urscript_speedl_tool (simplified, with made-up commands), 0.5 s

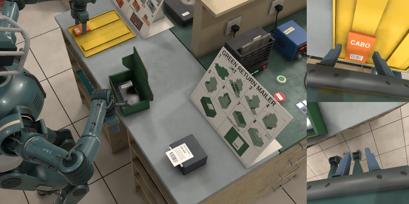R -172 1286 797, 13 99 5, 38 -1 -92, 35. L -403 1382 1472, -13 99 -8, 52 0 -85, 77. Base. Camera 2278, -1 82 58, 100 1 0

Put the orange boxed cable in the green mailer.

right: speedl(in_tool([0.000, 0.000, 0.000, 0.00, 0.00, 0.00]), a=5)
right: rq_move(174)
left: speedl(in_tool([0.012, 0.000, 0.033, 0.00, 0.00, 0.00]), a=5)
left: rq_move(84)
set_base([0.000, 0.000, 0.000])
